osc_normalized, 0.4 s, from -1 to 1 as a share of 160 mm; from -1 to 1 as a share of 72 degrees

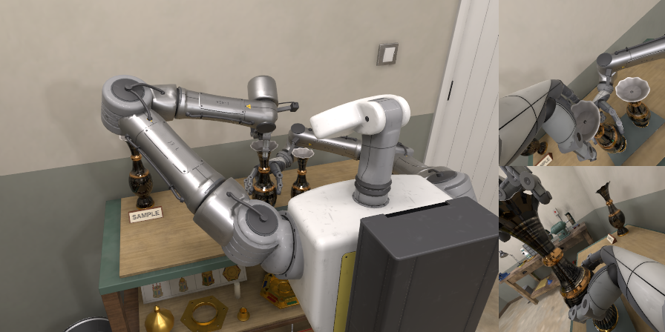R 535 62 922, -87 32 -37, 34 94 0, 74, tips 11 5 134, 26 94 136, 7 98 135, -11 46 60. L 529 61 1084, -1 -1 -100, -98 19 1, 63, tips 10 3 134, 16 -105 136, 7 -47 80, -11 -43 71. Base. Camera -467 382 1593, 85 -23 -48, -28 -96 -3

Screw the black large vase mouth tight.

[0.000, -0.007, 0.000, 0.000, 0.000, 0.000, -0.15, 0.000, 0.000, 0.000, 0.000, 0.000, 0.000, 0.000, 0.000, 0.000, 0.000, 0.000, 0.000, 0.003, -0.008, 0.002, 0.001, -0.004, 0.364, 0.34, 0.012, -0.082, 0.000, 0.000, 0.084, 0.001, 0.000, 0.000, 0.000, 0.000, 0.000, 0.000, 0.000, 0.000, 0.000]
